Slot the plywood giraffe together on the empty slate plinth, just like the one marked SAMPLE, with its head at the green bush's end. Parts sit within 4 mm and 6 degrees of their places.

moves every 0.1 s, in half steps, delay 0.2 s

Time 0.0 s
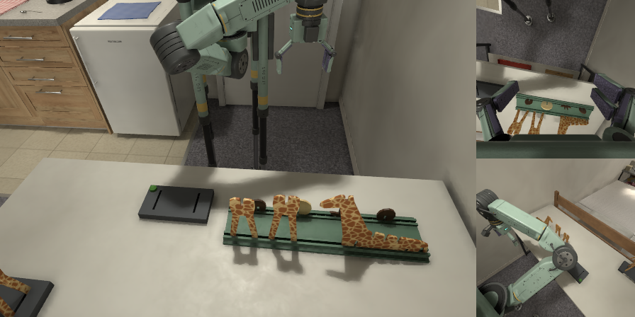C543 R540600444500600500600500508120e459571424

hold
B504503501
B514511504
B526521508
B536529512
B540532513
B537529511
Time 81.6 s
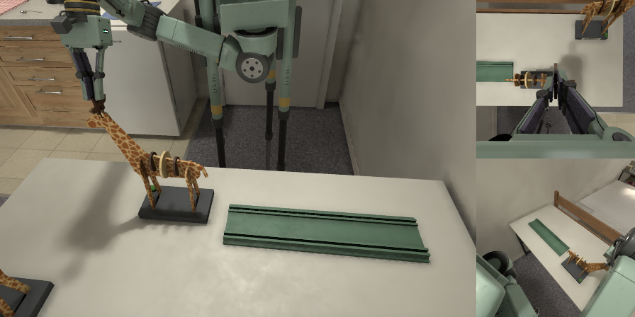C543 R418579391494591459401499512005e424577490

R500522500
R498520499
R500518500
R500512500
R500508500
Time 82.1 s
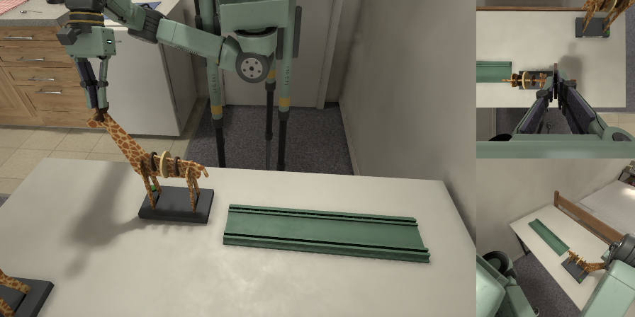C543 R418584391494591459401499513005e423580491

hold
hold
hold
R500500500500500500511
hold
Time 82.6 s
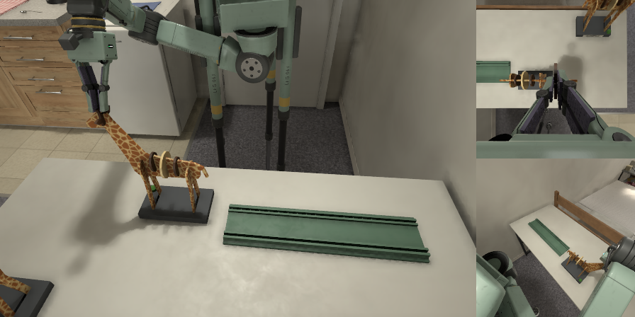C543 R418586391494591459401499513005e422581492

hold
hold
hold
hold
hold
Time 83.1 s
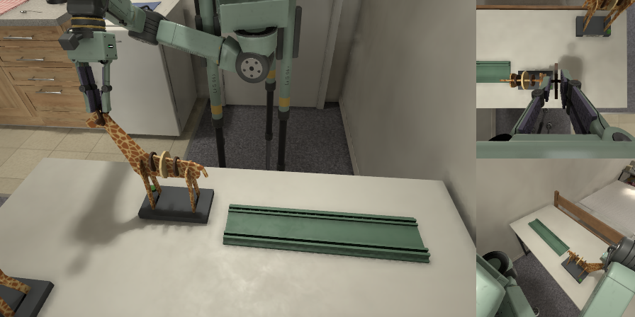C543 R418586391494591459401499513017e422581492

hold
R501492507
R504482520
R505476540
R505478552
R505488536
R502496514e493520496
R501500503500498500523e485532477
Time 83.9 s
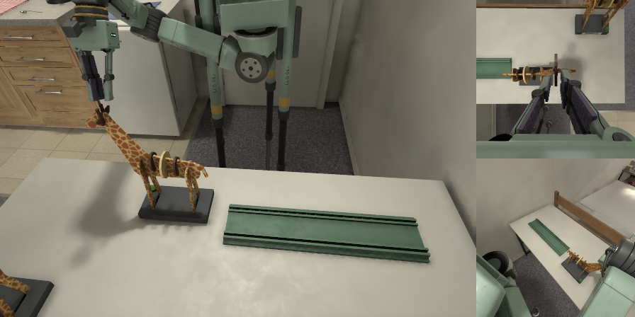C543 R419582399494591458401499513017e424580497

R503496530e502508519
R508488569e513502554
R510482588e505526543
R508486578e493550514
R505492561e490546497
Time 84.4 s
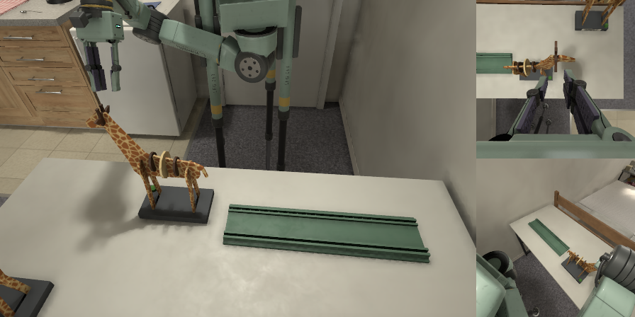C543 R420580407494591458401499512033e424584502

R505494545e495528497
R505494527503500499500e499508502
R502498510
hold
hold
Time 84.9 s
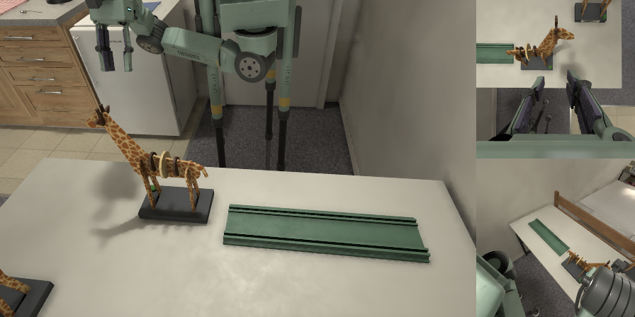C543 R422578422494590458401499512040e423593505

hold
hold
hold
hold
hold
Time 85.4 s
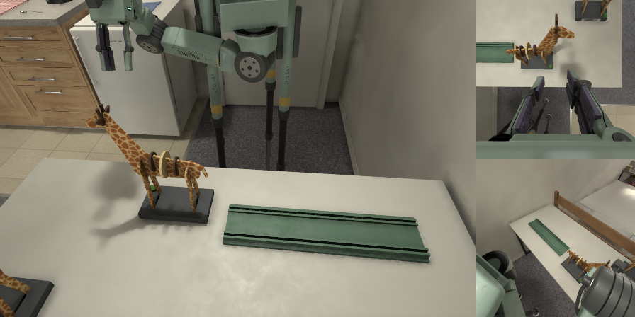C543 R422578422494591458401499512040e423593504

hold
hold
hold
hold
hold
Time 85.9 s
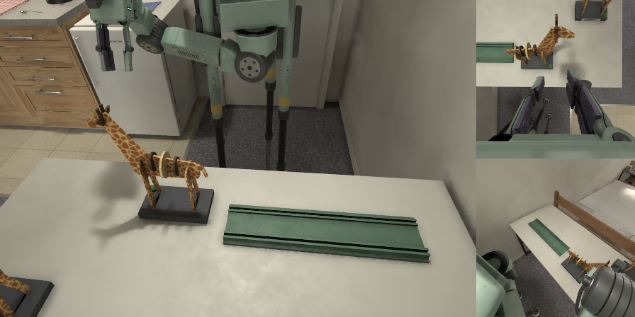C543 R422578422494591459401499512040e423592504

done
